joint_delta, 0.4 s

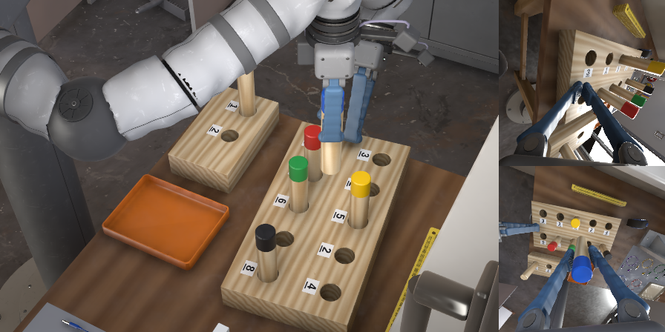R joints 80 25 -61 74 129 -142 87, 631 -181 286, 0 0 -100, 21 -98 0, 28. L joints 57 13 -53 47 117 -91 37, 640 17 65, -9 -66 -75, -11 -74 67, 0. Camera 749 -983 1073, -19 65 -73, 97 23 -5

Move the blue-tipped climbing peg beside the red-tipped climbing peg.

R515391463496496527477490 L498497500493497503493500
